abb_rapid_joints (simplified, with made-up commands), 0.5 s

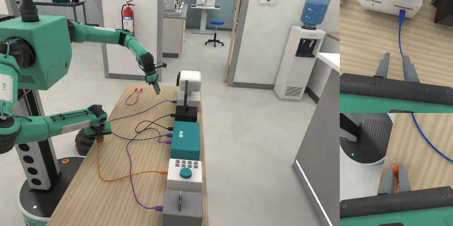R joints 65 62 -97 122 85 -57 -57, 389 -205 846, -16 38 -91, 92 39 0, 10. L joints 73 45 -86 106 -122 75 -116, 626 206 927, 35 0 -94, -1 -100 0, 28. Torso joints 685. Base. Camera 775 -1108 1573, -5 85 -52, 100 8 4
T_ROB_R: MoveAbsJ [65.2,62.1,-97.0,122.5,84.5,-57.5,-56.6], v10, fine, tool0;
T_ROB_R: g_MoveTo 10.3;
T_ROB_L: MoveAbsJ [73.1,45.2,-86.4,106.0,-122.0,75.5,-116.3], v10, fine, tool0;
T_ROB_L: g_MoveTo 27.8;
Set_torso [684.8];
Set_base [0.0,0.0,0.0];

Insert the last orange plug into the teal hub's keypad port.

T_ROB_R: MoveAbsJ [70.6,64.7,-92.6,122.5,83.5,-56.0,-28.6], v200, fine, tool0;
T_ROB_R: g_MoveTo 0.5;
